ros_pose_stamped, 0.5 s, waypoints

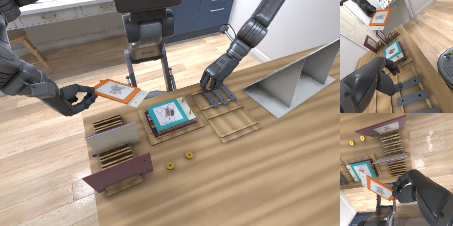R 467 -272 198, -62 67 -41, 31 -28 -91, 0, tips 14 41 124, 22 55 125, 4 54 125, -10 43 56, -22 42 50. L 430 136 72, 1 -2 -100, -22 97 -3, 29, tips 15 -25 124, 23 -69 125, 6 -69 125, -10 -40 66, -21 -39 60. Base. Camera 870 -165 556, -59 18 -79, 30 96 0
right_pose: {position: {x: 0.4675, y: -0.2719, z: 0.1980}, orientation: {x: -0.776, y: -0.322, z: 0.190, w: 0.508}}
right_gripper: {position: 0.0000}
right_thumb: {thumb_x: 0.0138, thumb_y: 0.0406, thumb_z: 0.1240}
right_index: {index_x: 0.0223, index_y: 0.0550, index_z: 0.1251}
right_middle: {middle_x: 0.0037, middle_y: 0.0540, middle_z: 0.1246}
right_ring: {ring_x: -0.0101, ring_y: 0.0432, ring_z: 0.0557}
right_little: {little_x: -0.0220, little_y: 0.0421, little_z: 0.0505}
left_pose: {position: {x: 0.4300, y: 0.1362, z: 0.0722}, orientation: {x: -0.112, y: 0.994, z: -0.013, w: 0.002}}
left_gripper: {position: 0.0291}
left_thumb: {thumb_x: 0.0152, thumb_y: -0.0251, thumb_z: 0.1240}
left_index: {index_x: 0.0235, index_y: -0.0692, index_z: 0.1252}
left_middle: {middle_x: 0.0064, middle_y: -0.0693, middle_z: 0.1250}
left_ring: {ring_x: -0.0099, ring_y: -0.0401, ring_z: 0.0661}
left_little: {little_x: -0.0214, little_y: -0.0391, little_z: 0.0596}
base: {forward: 0.0000, left: 0.0000, turn_left: 0.000}

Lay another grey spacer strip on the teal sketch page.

right_pose: {position: {x: 0.4681, y: -0.2684, z: 0.1905}, orientation: {x: -0.768, y: -0.287, z: 0.202, w: 0.536}}
right_gripper: {position: 0.0002}
right_thumb: {thumb_x: 0.0164, thumb_y: 0.0637, thumb_z: 0.1140}
right_index: {index_x: 0.0202, index_y: 0.0408, index_z: 0.1191}
right_middle: {middle_x: 0.0048, middle_y: 0.0422, middle_z: 0.1182}
right_ring: {ring_x: -0.0102, ring_y: 0.0435, ring_z: 0.0556}
right_little: {little_x: -0.0217, little_y: 0.0421, little_z: 0.0504}
left_pose: {position: {x: 0.4275, y: 0.1463, z: 0.0524}, orientation: {x: -0.068, y: 0.998, z: -0.013, w: 0.002}}
left_gripper: {position: 0.0293}
left_thumb: {thumb_x: 0.0153, thumb_y: -0.0251, thumb_z: 0.1241}
left_index: {index_x: 0.0235, index_y: -0.0693, index_z: 0.1252}
left_middle: {middle_x: 0.0064, middle_y: -0.0686, middle_z: 0.1247}
left_ring: {ring_x: -0.0099, ring_y: -0.0402, ring_z: 0.0661}
left_little: {little_x: -0.0213, little_y: -0.0391, little_z: 0.0593}
base: {forward: 0.0002, left: 0.0001, turn_left: 0.001}
